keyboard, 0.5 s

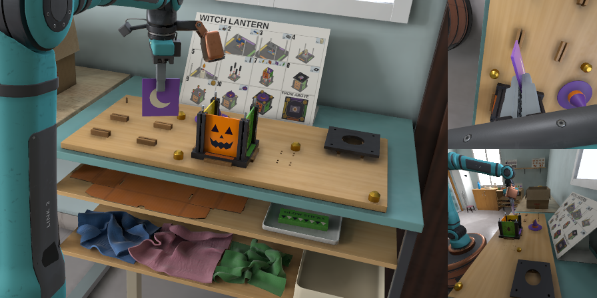R -126 430 1208, -1 100 3, -21 -3 98, 2. Camera 607, 3 44 90, 100 -7 0

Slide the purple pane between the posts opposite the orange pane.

> d60 r31 w9 k1 q49 l1 x2
